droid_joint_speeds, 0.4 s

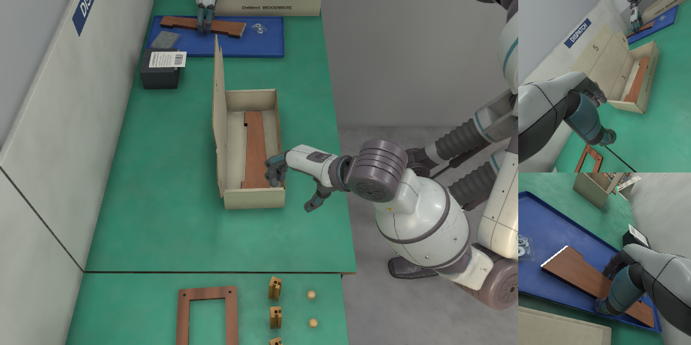R joints 90 40 -47 36 96 -84 -96, 866 -499 825, 9 -1 -100, 17 99 0, 53, tips 21 22 153, 30 96 154, 6 95 154. L joints 38 38 18 126 65 -92 -25, 600 370 1006, 25 0 -97, -71 68 -18, 69, tips 21 -13 153, 30 -103 155, 6 -103 154. Torso joints 443. Base. Camera 673 900 1790, 0 -59 -80, -100 0 0

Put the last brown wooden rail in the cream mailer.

[0.04, 0.07, 0.03, 0.16, -0.01, -0.07, 0.13, 0.68, 0.000, 0.007, -0.002, 0.000, -0.016, -0.004, 0.000, -0.015, -0.001, -0.01, 0.00, 0.01, 0.01, 0.00, 0.00, 0.00, 0.42, 0.000, 0.000, 0.000, 0.000, 0.000, 0.000, 0.000, 0.000, 0.000, 0.000, 0.000, 0.000, 0.000]
